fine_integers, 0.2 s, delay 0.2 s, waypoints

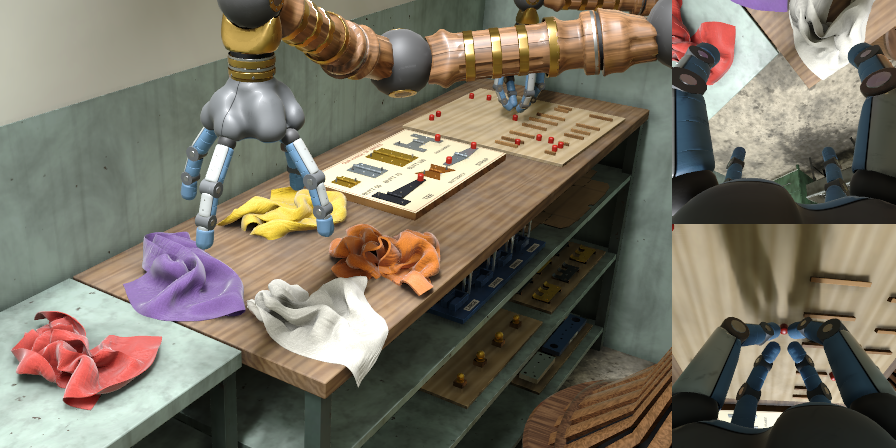R 565 -497 54, 0 0 -100, -69 73 0, 21, tips 0 -20 179, 20 0 179, 0 21 179, -21 0 179. L 520 799 259, 0 0 -100, 0 -100 0, 195, tips 0 110 179, 110 0 179, 0 -110 179, -110 0 179. Base. Camera -95 1694 746, 43 -79 -43, -87 -49 2
56532,-49744,5425,-11621,29171,23,2142,0,-2043,17865,2018,22,17860,31,2059,17896,-2070,-31,17885,51965,79889,25943,-31414,2,35,19540,0,10974,17884,10980,0,17881,-1,-10981,17880,-10983,2,17879,0,0,0

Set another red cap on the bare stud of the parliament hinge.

56532,-49744,3425,-11512,29229,39,2137,0,-1988,17855,1999,22,17852,31,2011,17838,-2060,-31,17887,51949,79941,25917,-31413,0,18,19540,0,10974,17884,10980,0,17881,-1,-10981,17880,-10983,2,17879,-4,-1,-3
